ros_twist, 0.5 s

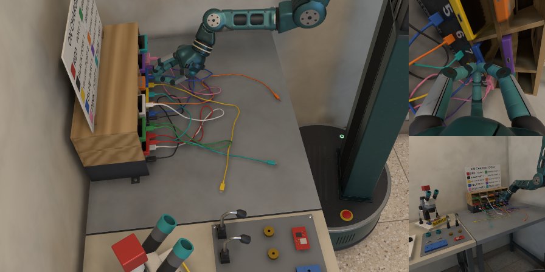R 587 108 98, 87 14 -47, 42 -72 56, 2, tips 0 -9 153, 8 4 152, -9 5 153. Base. Camera 245 1081 1058, 13 -61 -78, -99 -14 -6

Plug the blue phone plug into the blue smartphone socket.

twist: {linear: {x: 0.002, y: 0.001, z: -0.003}, angular: {x: 0.00, y: 0.00, z: 0.00}}
gripper: {position: 0.000}
thumb: {thumb_x: 0.000, thumb_y: 0.000, thumb_z: 0.000}
index: {index_x: 0.000, index_y: 0.000, index_z: 0.000}
middle: {middle_x: 0.000, middle_y: 0.000, middle_z: 0.000}
cmd_vel: {linear: {x: 0.000, y: 0.000}, angular: {z: 0.000}}
